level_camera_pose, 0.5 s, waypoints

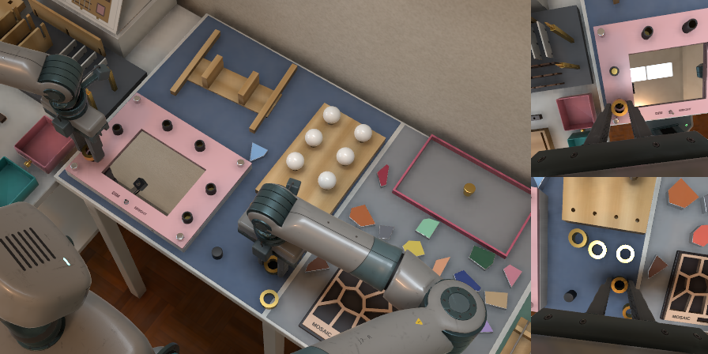R -7 1430 564, 0 100 0, 82 1 -58, 36. L -392 1385 805, -1 100 0, 82 1 -58, 36. Base. Camera 2226, -1 88 47, 100 2 0
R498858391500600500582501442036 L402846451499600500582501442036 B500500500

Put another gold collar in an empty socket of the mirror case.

R493846399500600501582501442030 L402846451499600501582501442030
